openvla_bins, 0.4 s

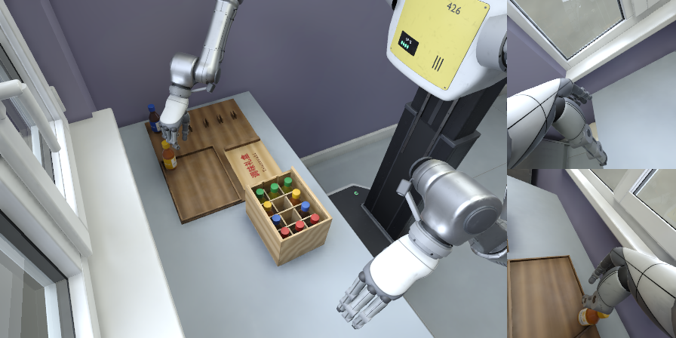R -231 -87 1112, 1 65 76, -42 69 -59, 14, tips 15 29 134, 16 72 135, 7 47 80, -11 44 71. L 213 224 641, 0 65 76, 81 -44 38, 104, tips 9 10 133, 25 -112 135, 7 -113 135, -11 -113 131. Base. Camera 964, 0 -65 -76

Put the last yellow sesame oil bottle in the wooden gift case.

84 112 146 129 149 153 36 128 128 128 128 128 128 128 128 128 128 128 128 128 128 128 128 128 128 255 128 128 128 128 128 128 128 128 128 128 128 128 128 128 128
